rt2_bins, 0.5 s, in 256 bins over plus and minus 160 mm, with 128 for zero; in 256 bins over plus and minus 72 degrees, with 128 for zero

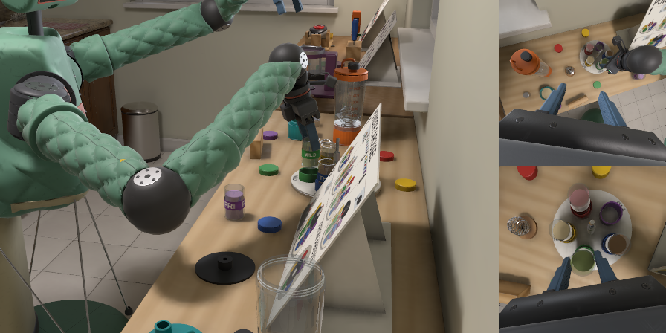R 719 -372 110, 31 3 -95, 9 -100 0, 43. L 712 -170 404, 25 -33 -91, -80 -61 0, 61. Camera 306 -1674 575, 18 91 -36, 98 -20 0

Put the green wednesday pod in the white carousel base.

0 128 127 106 128 128 128 178 128 128 128 128 128 128 114
